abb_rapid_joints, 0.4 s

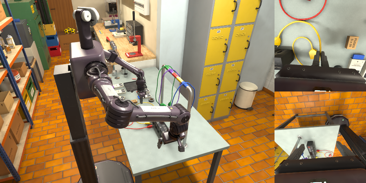R joints 92 86 -110 94 -69 21 8, 386 -423 1068, 0 37 -93, -100 -1 0, 110. L joints 49 46 -84 71 -56 -17 107, 455 293 853, 1 -3 -100, 2 100 -3, 5. Torso joints 931. Base. Camera 26 -1089 1873, 23 82 -53, 96 -29 -3
T_ROB_R: MoveAbsJ [91.6,85.9,-109.7,94.2,-68.9,20.5,7.7], vmax, fine, tool0;
T_ROB_R: g_MoveTo 110.0;
T_ROB_L: MoveAbsJ [49.0,45.6,-84.0,71.2,-56.3,-16.7,107.0], vmax, fine, tool0;
T_ROB_L: g_MoveTo 5.1;
Set_torso [930.6];
Set_base [0.0,0.0,0.0];

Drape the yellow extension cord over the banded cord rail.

T_ROB_R: MoveAbsJ [91.6,86.0,-109.6,94.2,-69.0,20.5,7.8], vmax, fine, tool0;
T_ROB_L: MoveAbsJ [56.7,57.6,-80.7,94.6,-67.4,-12.6,96.3], vmax, fine, tool0;
T_ROB_L: g_MoveTo 0.2;
Set_base [0.1,0.0,0.0];
